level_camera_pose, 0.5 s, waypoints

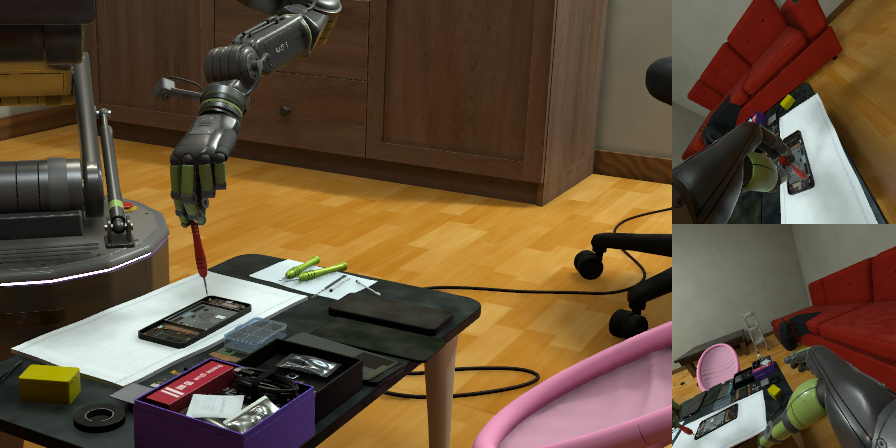R -562 277 1195, 85 50 16, 31 -22 -92, 96, tips 15 -12 123, 21 106 124, 4 106 125, -13 107 122, -28 104 102. L -182 402 1384, 5 99 -15, 34 12 93, 0, tips 13 -42 124, 25 -56 127, 6 -50 124, -11 -43 56, -22 -42 51. Camera 796, 1 28 96, 100 -2 0
R359569549585550516531478408096t500500500i500500500m500500500r500500500l500500500 L455600596505599485534512593000t500500500i500500500m500500500r500500500l500500500

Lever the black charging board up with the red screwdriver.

L454602595505599487533510594000t503493497i497507498m500501500
